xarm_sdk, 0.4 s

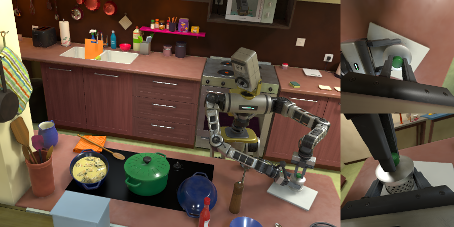R 536 209 45, 17 94 -31, 98 -18 0, 68. L 535 209 94, 0 0 -100, 46 89 0, 24. Base. Camera 1884 -537 1131, -89 3 -46, 0 100 6
right.set_servo_cartesian([536.0, 209.0, 45.2, 179.6, -71.9, 80.0])
right.set_gripper_position(527)
left.set_servo_cartesian([535.2, 209.2, 93.8, 179.7, 0.1, 152.6])
left.set_gripper_position(182)
base.move(0.0, 0.0, 0.0)

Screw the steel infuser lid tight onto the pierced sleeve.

right.set_servo_cartesian([535.8, 208.5, 45.0, 179.8, -72.0, 80.0])
right.set_gripper_position(386)
left.set_gripper_position(306)
base.move(0.1, 0.0, 0.0)
